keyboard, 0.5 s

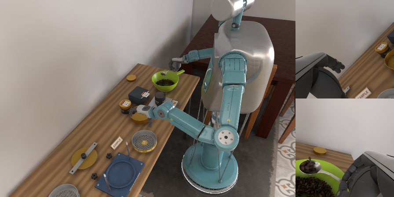R 132 945 1428, -43 90 -11, -59 -19 78, 0, tips 18 37 106, 19 55 109, 6 35 90. L -84 829 793, -25 95 16, 80 30 -52, 96, tips 15 12 123, 21 -106 124, 4 -106 125. Base. Camera 1076, -4 65 76, 100 6 0

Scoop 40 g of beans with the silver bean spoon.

R> a6 r9 w22 i25 q13 l24
